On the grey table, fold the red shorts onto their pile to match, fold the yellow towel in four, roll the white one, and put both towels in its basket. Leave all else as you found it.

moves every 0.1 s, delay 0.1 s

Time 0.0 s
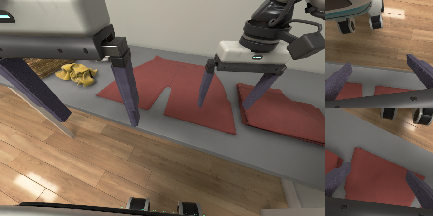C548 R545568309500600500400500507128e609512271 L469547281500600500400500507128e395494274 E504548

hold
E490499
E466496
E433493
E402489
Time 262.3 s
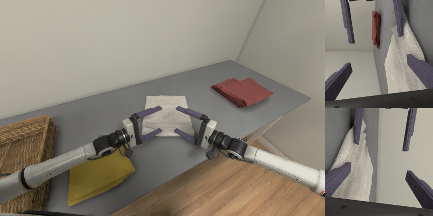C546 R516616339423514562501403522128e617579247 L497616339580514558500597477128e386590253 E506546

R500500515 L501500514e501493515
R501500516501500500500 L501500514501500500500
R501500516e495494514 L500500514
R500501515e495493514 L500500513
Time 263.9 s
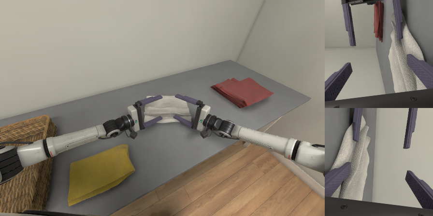C546 R517616362423512562501402519127e607573266 L498616360580512558500598481128e392582273 E506546

hold
hold
R500501497 L500502497500500501500
R500502493500501499500 L500503494
R499502488499501499500 L499502491
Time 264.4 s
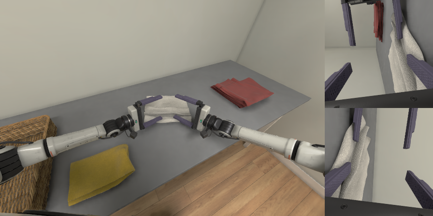C546 R517616362423512563501402519127e607573266 L498616359580512558499598481128e392582272 E506546

R500502485499500500500 L499501488499500501500
R500502483 L500502485
R500502481499500500500 L500502483499500500500
R499502479498500500500 L499501482498500500500
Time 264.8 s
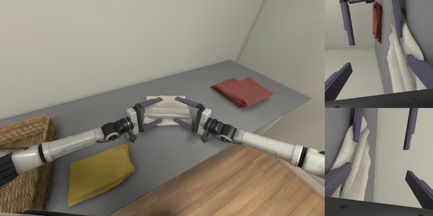C546 R516617356423512563500402520127e611575261 L498617354580513558498598480128e390584268 E506546

R499502479 L499501482
R500502479 L499502482
R500501479499500500500 L499502482499500499500
R499502479498500500500 L499501481
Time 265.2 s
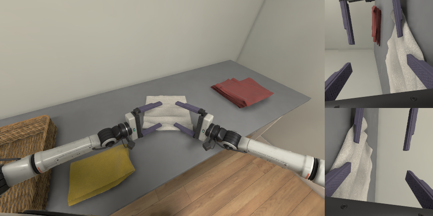C546 R516617347423513563500402521127e614577254 L497617347580514558499598479128e387586261 E506546

R499502479 L500501481499500500500
R500502479 L500501481
R500502479499499500500 L500501481498500500500
R499501480 L499501482
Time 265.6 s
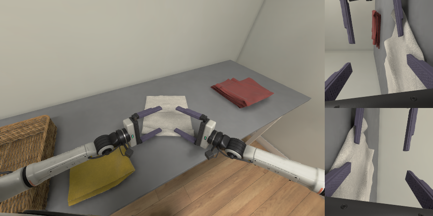C546 R516617338424514563500403523127e617579247 L497617338580514558499597478128e386590254 E506546

R499502482498500500500 L499502483
R499502484 L499502485
R500501487 L500501487499501500500
R500501490 L500501490
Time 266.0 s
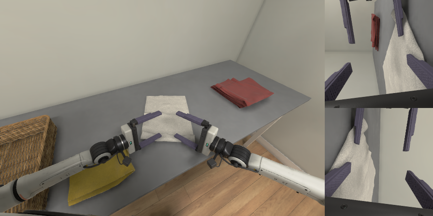C546 R516617331423515562500403524127e619581240 L497617331580515558499597476128e385592246 E506546

R500501492 L500502493
L500501496
hold
hold
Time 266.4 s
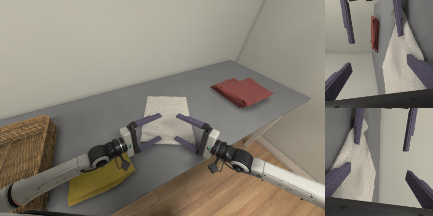C546 R516617327423515562500403524127e620581238 L497617328581515557499597476128e384591244 E506546

R500500499 L500500500
R500499499499500500500 L500499500
R500498499 L501497500499499500500
R500496499499500501500 L501496500
R500496499 L500496501
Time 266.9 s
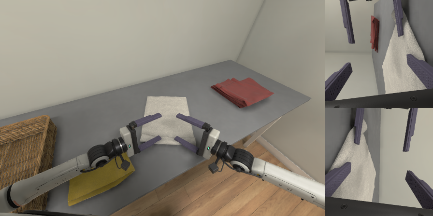C546 R516616327423516562500403525128e620581237 L497616328580516558499597475128e384592243 E506546

hold
R500499500
R500499500 L500499500
hold
hold
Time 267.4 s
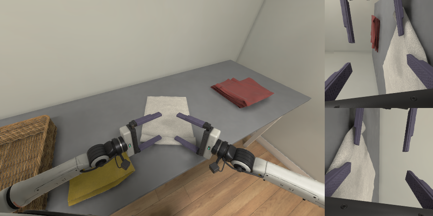C546 R516615327423516562501403526128e620581237 L497615328580516558499597475128e384592243 E506546

R500500502 L500500502
R500500504 L500500503
R500500506500499500500 L500500505
R501500507 L500500507500501500500
R501500508 L500500508
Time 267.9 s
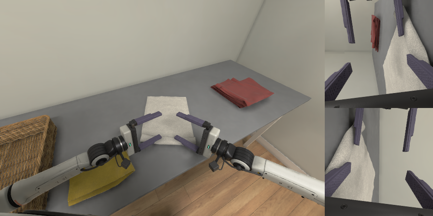C546 R516615329423516562501403526128e620579239 L497615329580515558499597475128e385592244 E506546

R500500509 L500500509
R500500510501500499500 L500500509
R500500510 L500500509
R500500510500500500500 L500500509
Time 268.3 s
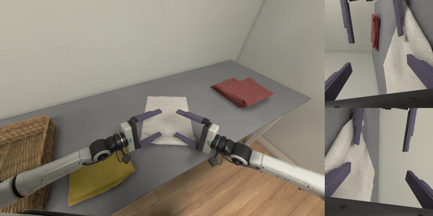C546 R516615333423516561500403525128e619578244 L497615334581515557499597475128e384589250 E506546

R500500510 L500500509
R501500510 L500500509
R501501509 L500501509
R500500509 L501500509
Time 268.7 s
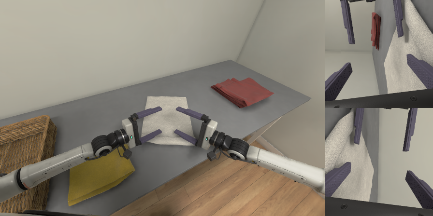C546 R516615337423515561500403525128e619576247 L497615337581515557499597475128e385588253 E506546

R500500508 L501500508
R500500508 L500501507
R500501507 L500500506
R500500505 L500500504
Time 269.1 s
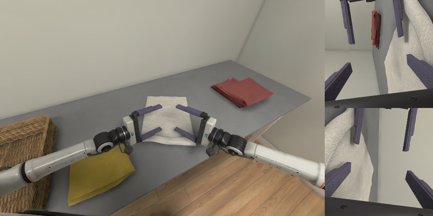C546 R516615341423515561500403525128e617575251 L497615341581515557499597475128e385587257 E506546

R501500503 L500501503
hold
hold
hold
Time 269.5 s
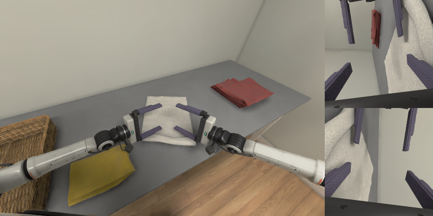C546 R516615342423516561500403525128e617575252 L497615342581516557499597475128e385586259 E506546

R501493501498501500500 L499492501497499500500
R503485502495502500500 L497485502495499501500
R504482501492503500500 L495482502493498501500
R505484499490505499496 L495483501490496502495e499504493
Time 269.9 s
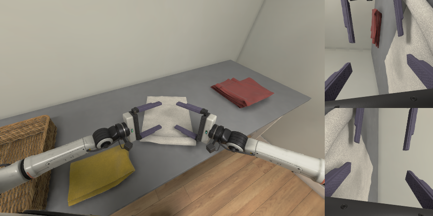C546 R517612343424518562501404528128e618573251 L497612343580518557499596471128e385586258 E506546

R506489493488506498500 L494489495488494503500e502509489
R508495486486506497487 L492495489487493503487e503511486
R508498481486507497500 L490498484486493504500e502509487
R509500477486507496489e505503484 L490499481486493505481
